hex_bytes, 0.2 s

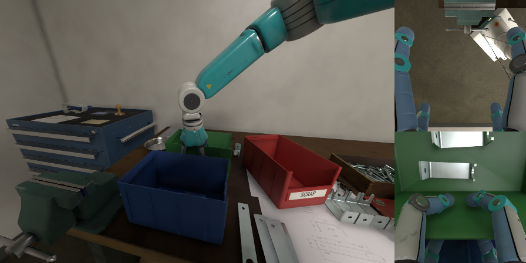R -6 246 412, 6 98 21, 54 15 -83, 26, tips 0 -19 123, 19 0 124, 0 21 123, -21 0 123. L -344 -31 162, 0 100 0, 85 0 53, 126, tips 0 73 123, 73 0 123, 0 -73 123, -73 0 123. Head -32 20. Camera 325, 0 34 94, 100 0 0

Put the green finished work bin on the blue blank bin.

7E6816883800800800DCA8008268007D98007F58007DE801822800801800800800800800800000800800800800800800800800800800800800800800
